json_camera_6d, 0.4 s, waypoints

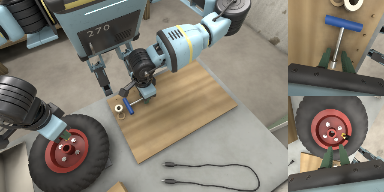R -240 110 486, 5 49 87, -85 -43 29, 18. L 1 6 677, 4 49 87, -48 -75 45, 30. Base. Camera 620, -3 -49 -87
{"right": {"position": [-0.240, 0.110, 0.486], "rotation": [-0.520, 0.754, -0.401, -0.853, -0.434, 0.290], "gripper": 0.018}, "left": {"position": [0.001, 0.006, 0.677], "rotation": [-0.878, 0.434, -0.205, -0.478, -0.755, 0.449], "gripper": 0.030}, "base": [0.000, 0.000, 0.000]}

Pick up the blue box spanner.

{"right": {"position": [-0.240, 0.110, 0.487], "rotation": [-0.516, 0.759, -0.397, -0.855, -0.430, 0.288], "gripper": 0.018}, "left": {"position": [0.001, 0.005, 0.677], "rotation": [-0.876, 0.434, -0.212, -0.481, -0.752, 0.450], "gripper": 0.003}, "base": [-0.001, 0.000, 0.000]}
